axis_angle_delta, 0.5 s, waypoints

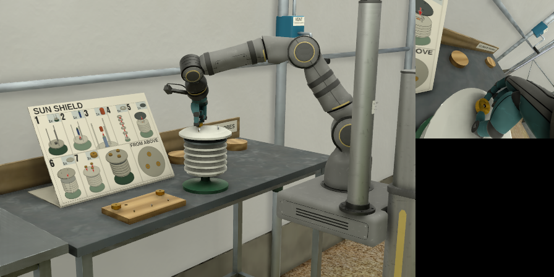R 464 202 1025, 0 0 -100, 45 -89 0, 13, tips 12 21 91, 14 56 92, 5 37 54. Base. Camera -686 1350 1355, 68 -70 -22, -72 -70 0

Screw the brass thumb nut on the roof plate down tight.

position: 0.2 -0.2 0.1; rotation: 0.00 0.00 1.00 64.8; gripper: 2.2; thumb: 0.1 -0.6 0.0; index: -0.1 0.5 0.0; middle: 0.0 0.0 0.6
base: 0.0 0.0 0.0
